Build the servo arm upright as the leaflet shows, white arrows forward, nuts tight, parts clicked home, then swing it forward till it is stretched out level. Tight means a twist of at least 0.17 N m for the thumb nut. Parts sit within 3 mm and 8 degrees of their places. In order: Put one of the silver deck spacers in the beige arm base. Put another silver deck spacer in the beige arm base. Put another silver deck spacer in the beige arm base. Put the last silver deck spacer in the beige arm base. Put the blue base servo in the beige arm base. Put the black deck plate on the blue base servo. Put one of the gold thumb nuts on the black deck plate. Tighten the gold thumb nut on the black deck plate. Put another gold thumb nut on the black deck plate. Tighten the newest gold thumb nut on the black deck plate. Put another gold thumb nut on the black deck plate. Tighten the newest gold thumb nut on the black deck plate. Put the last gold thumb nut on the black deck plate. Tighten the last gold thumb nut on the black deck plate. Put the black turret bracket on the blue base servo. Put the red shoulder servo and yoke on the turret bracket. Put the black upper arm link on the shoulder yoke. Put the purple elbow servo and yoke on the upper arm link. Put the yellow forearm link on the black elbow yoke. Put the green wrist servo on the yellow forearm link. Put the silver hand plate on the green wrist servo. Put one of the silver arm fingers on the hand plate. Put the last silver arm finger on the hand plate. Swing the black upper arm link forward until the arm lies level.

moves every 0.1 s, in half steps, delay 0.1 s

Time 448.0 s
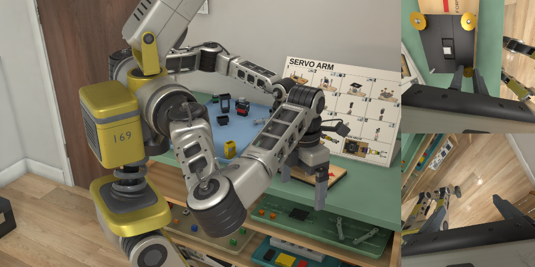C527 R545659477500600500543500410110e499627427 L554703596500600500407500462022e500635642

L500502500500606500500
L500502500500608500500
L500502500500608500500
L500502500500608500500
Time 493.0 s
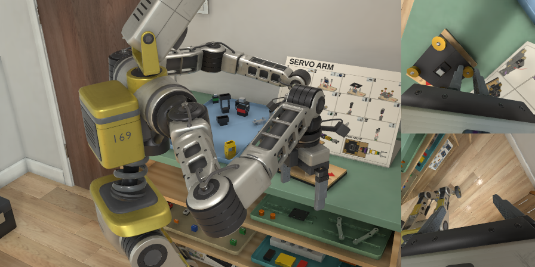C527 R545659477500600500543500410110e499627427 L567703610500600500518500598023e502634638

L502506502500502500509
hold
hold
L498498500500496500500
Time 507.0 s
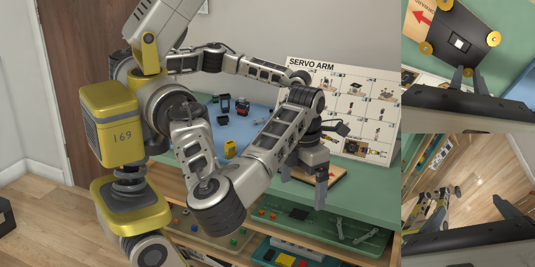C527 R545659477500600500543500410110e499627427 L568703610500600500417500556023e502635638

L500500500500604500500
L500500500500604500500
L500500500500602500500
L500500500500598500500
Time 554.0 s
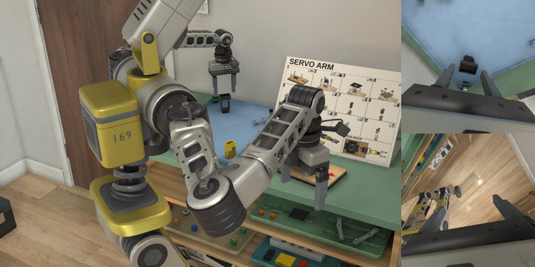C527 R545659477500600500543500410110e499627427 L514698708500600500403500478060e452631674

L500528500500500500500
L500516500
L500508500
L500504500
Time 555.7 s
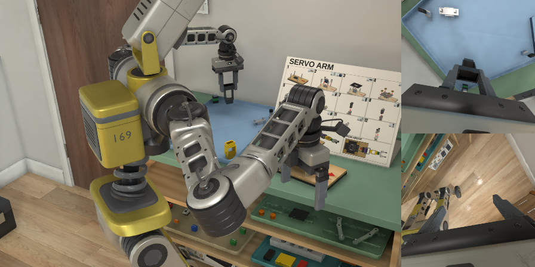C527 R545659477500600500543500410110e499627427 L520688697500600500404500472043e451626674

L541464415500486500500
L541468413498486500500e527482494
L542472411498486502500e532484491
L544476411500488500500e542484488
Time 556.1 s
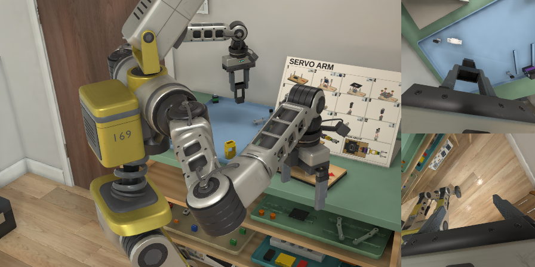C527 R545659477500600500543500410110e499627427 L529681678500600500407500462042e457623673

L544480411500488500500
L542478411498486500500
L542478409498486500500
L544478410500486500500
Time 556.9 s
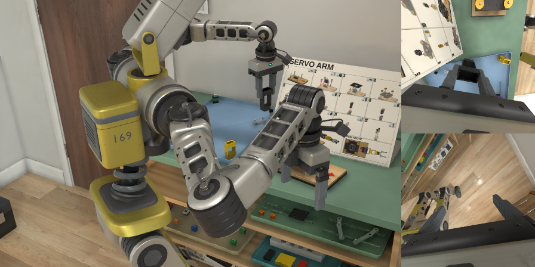C527 R545659477500600500543500410110e499627427 L547672640500600500416500445042e477619664

L544478411498486500500
L542478411500488498500
L542480411500488498500
L544478411500486500500
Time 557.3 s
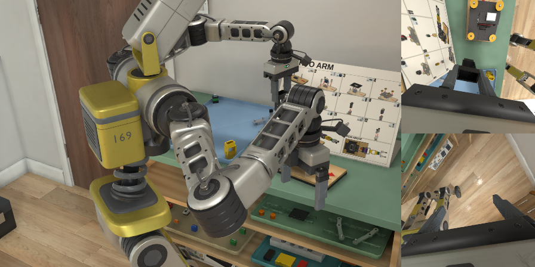C527 R545659477500600500543500410110e499627427 L558666618500600500423500436042e493616650

L544478411500486500500
L539480417500488498500
L533484428500490498500
L526492447500492500500
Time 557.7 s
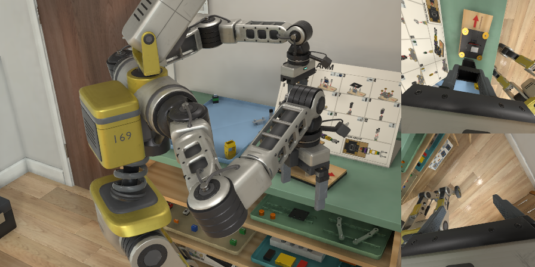C527 R545659477500600500543500410110e499627427 L567662600500600500430500429042e504613634

L517502466500494500500
L508508485
L503510496
L500508500
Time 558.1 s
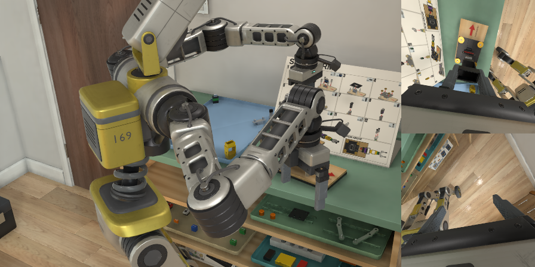C527 R545659477500600500543500410110e499627427 L569663595500600500432500427042e506614629

hold
L500502500
hold
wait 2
L500510500
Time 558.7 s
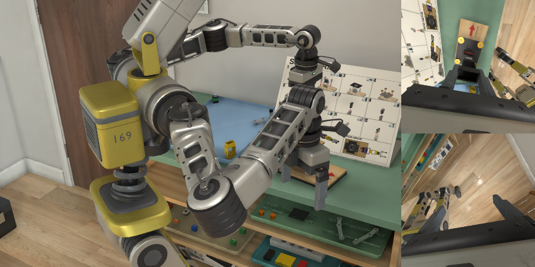C527 R545659477500600500543500410110e499627427 L569664595500600500432500427042e506614629

L500518498
L500520498
L500518500
L500518500
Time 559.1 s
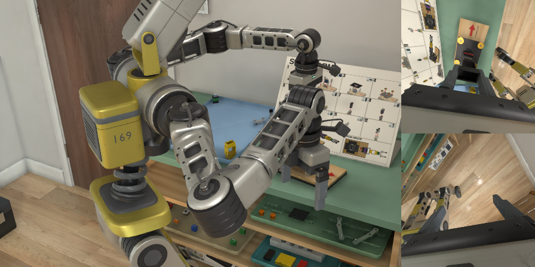C527 R545659477500600500543500410110e499627427 L569667595500600500432500427042e506616630

L500516500
L500516500
L500518500
L500516500
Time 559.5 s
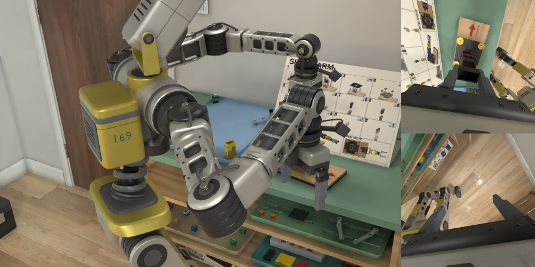C527 R545659477500600500543500410110e499627427 L569671595500600500432500427042e506618630

L500512500
hold
L502510500
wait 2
L502506500
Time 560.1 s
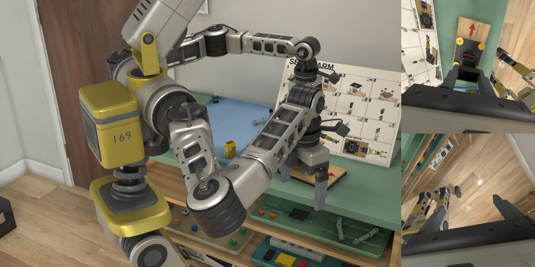C527 R545659477500600500543500410110e499627427 L569672595500600500432500427042e506619630

L502504500
L500500500
L500496500
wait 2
L502498500
L502500500500498500515
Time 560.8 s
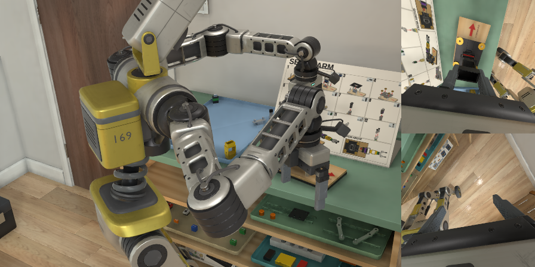C527 R545659477500600500543500410110e499627427 L569672595500600500432500427042e506619630

hold
hold
hold
L498498500
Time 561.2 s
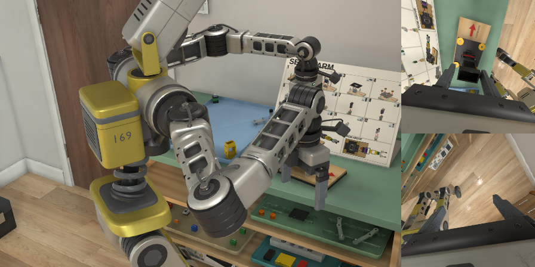C527 R545659477500600500543500410110e499627427 L570672595500600500432500426057e506619630

L498486500
L500472500
L495456503500496500500
L489448508500490500500e490468511
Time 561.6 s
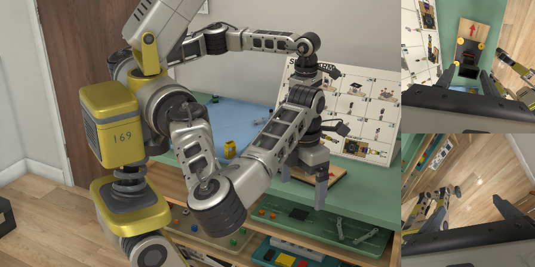C527 R545659477500600500543500410110e499627427 L569666595500600500433500426057e506615630

L479466519500478500500e482474528
L470488528500470500510
L465502531500466500500
L465506531500464500500
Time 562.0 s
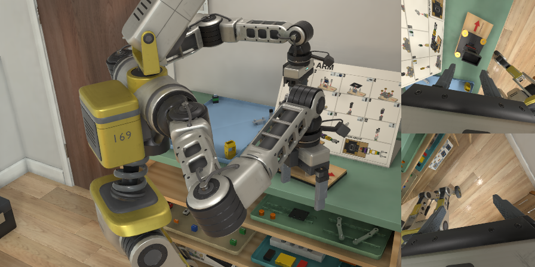C527 R545659477500600500543500410110e499627427 L563662600501600500450500413057e501612638

L463508531500464500500
L463508531500464502500
L463510531500464502500
L463512531500464500500
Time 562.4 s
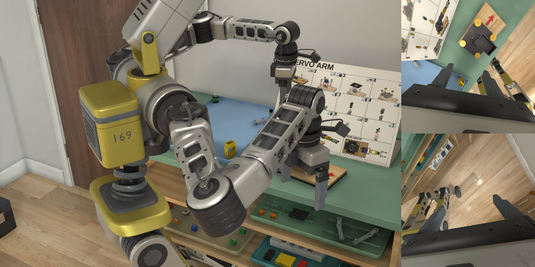C527 R545659477500600500543500410110e499627427 L555664607500600500476500403067e495612648

L463512531500464500500
L463512531500464502500
L463512529500464502500
L461512529500464500500
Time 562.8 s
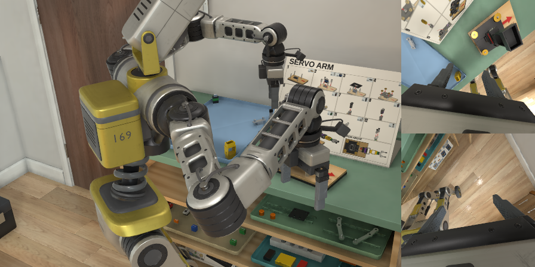C527 R545659477500600500543500410110e499627427 L546666614500600500504500400067e487613656

L461512529500464500500
L461512529500464500500
L461512529500464502500
L461512529500464502500
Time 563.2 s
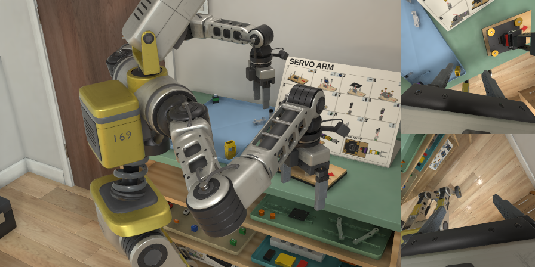C527 R545659477500600500543500410110e499627427 L539669620501600500529500404067e481613661

L462514527500464500500e462500523
L462514527500464500500e460500522
L462512527500464500500e458504522
L460512526500464500500e459506520
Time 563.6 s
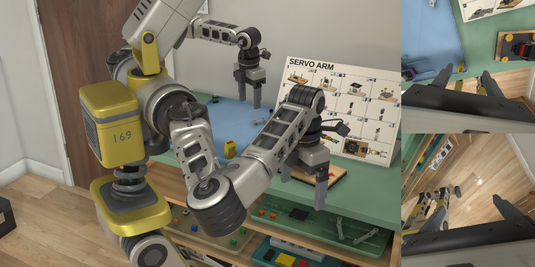C527 R545659477500600500543500410110e499627427 L529672626501600500557500418067e469614668

L460512526500464502500e459506518
L460512526500464502500e459506516
L460512524500464500500e455504516
L460512524500464500500
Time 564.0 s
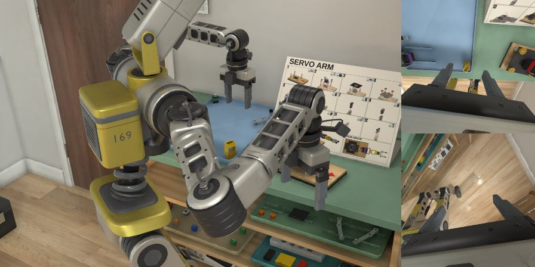C527 R545659477500600500543500410110e499627427 L520675632500600500578500437067e459615672

L460512524500464500500
L460512524500464502500
L458512524500464502500
L458512524500464500500
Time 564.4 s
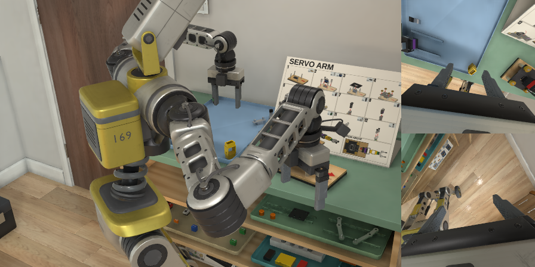C527 R545659477500600500543500410110e499627427 L511677637500600500592500461067e449618674

L458514522500464500500
L458514522500464500500
L458512522500464502500
L458512522500464502500
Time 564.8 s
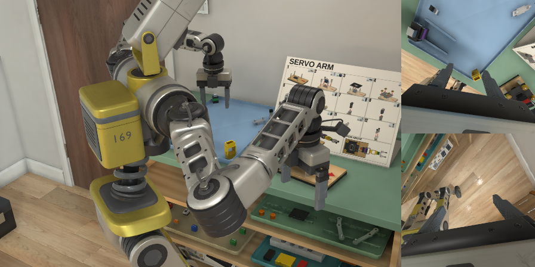C527 R545659477500600500543500410110e499627427 L501680642500600500599500489067e437620675

L458512522502464500500
L458512522502464500500
L456512522500464500500
L457512520500464500500
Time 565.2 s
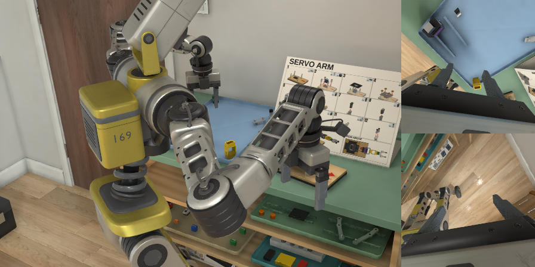C527 R545659477500600500543500410110e499627427 L492683647500600500599500517067e425623674

L457512520500464500500
L457512520500464502500
L457512520500464502500
L457514520500464500500
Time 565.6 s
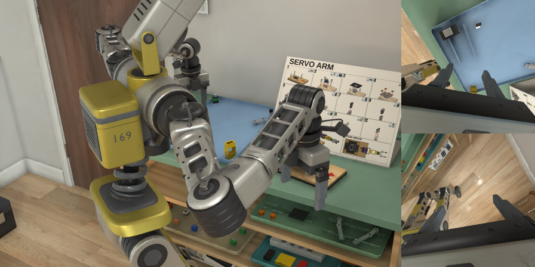C527 R545659477500600500543500410110e499627427 L483685651500600500591500541067e416625672

L457514520500464500500
L455512518500464500500
L455512518500464500500
L457512518500464500500e452516469
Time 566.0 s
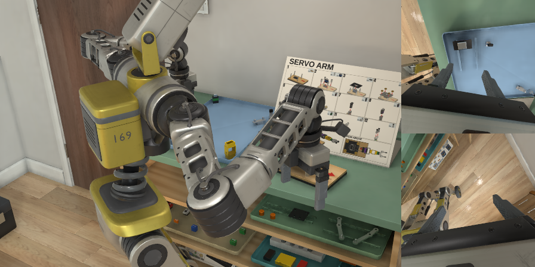C527 R545659477500600500543500410110e499627427 L472689656500600500574500567067e400628665

L459512518500466500500e456512471
L463510515500470502500e461508474
L470512510500478502500
L483514508502486500500
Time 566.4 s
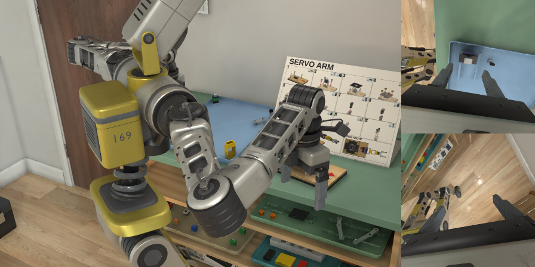C527 R545658477500600500543500410110e499627427 L465691659500600500558500581067e393630660

L491514505500492500500
L498512502
L500508500
L500504500
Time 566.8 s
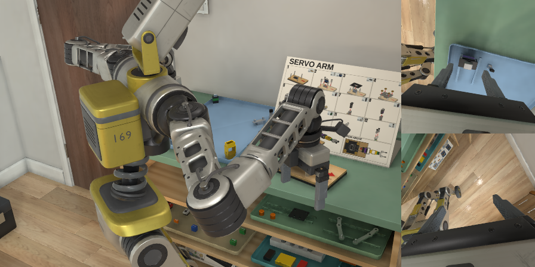C527 R545659477500600500543500410110e499627427 L463694659500600500554500584067e391630658

L500502500
hold
hold
L500510498
L500524498
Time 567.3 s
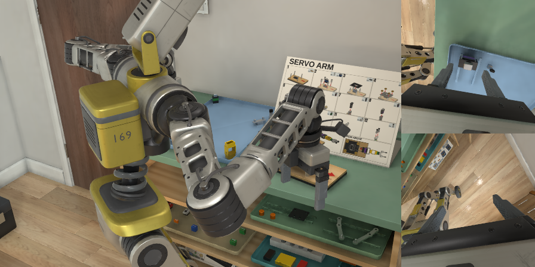C527 R545659477500600500543500410110e499627427 L463694659500600500554500584067e391630658

L498538500
L498546500502502500500
L500540500
L500528500500500500500
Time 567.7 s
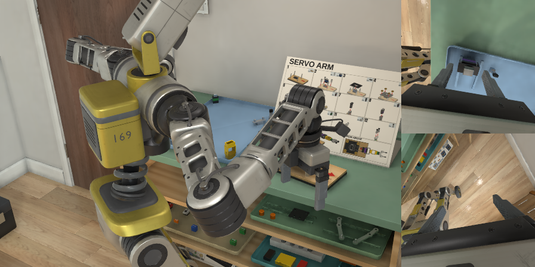C527 R545659477500600500543500410110e499627427 L462703659500600500555500584067e393629660

L500516500
L500510500
hold
L502502500
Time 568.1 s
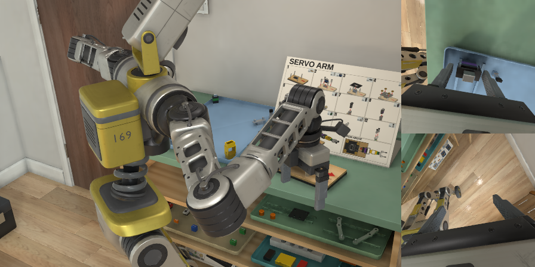C527 R545659477500600500543500410110e499627427 L463706659500600500554500584067e394629661

L502500500500500500470
L500500500
hold
hold
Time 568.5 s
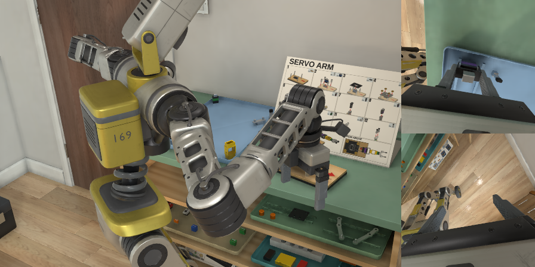C527 R545659477500600500543500410110e499627427 L463707659500600500554500584050e395629661

L500498500
L500486500
L502472500
L509456497500506500500
L517446492500516500500e504506503
